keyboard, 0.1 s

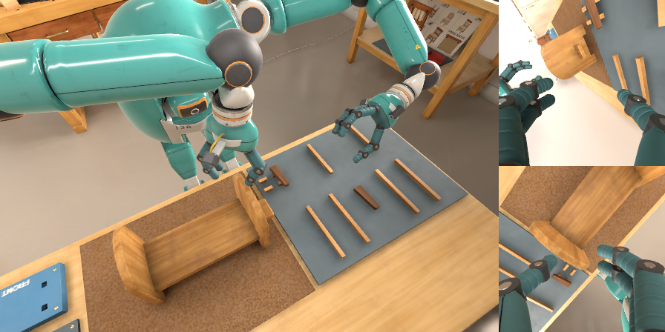R -70 416 279, -15 99 -7, -93 -12 34, 51, tips 0 -40 146, 12 27 147, -12 28 147. L 207 495 407, -76 37 -53, 56 79 -24, 80, tips 0 54 146, 12 -44 147, -12 -42 147. Base. Camera 1445, -6 81 58, 100 8 0

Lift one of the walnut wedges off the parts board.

R> d18 f3 w12 i1 q5 l1 x14 thumb 0 4 0 index 0 -2 0 middle 0 -3 0 L> d16 r1 w8 i4 q3 j2 x19 thumb 0 -2 0 index 0 3 0 middle 0 4 0
